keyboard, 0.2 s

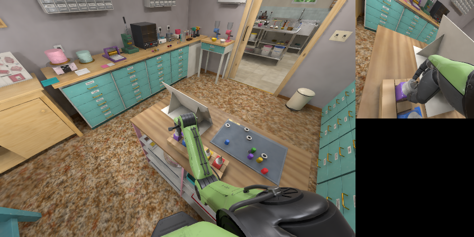R 2 589 464, 0 100 0, -27 0 96, 22, tips 14 21 125, 18 72 125, 7 44 69, -11 42 61. Base. Head -17 46. Camera 709, 0 72 70, 100 0 0

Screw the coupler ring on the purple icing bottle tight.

> x9 thumb -11 6 0 index 10 -6 0
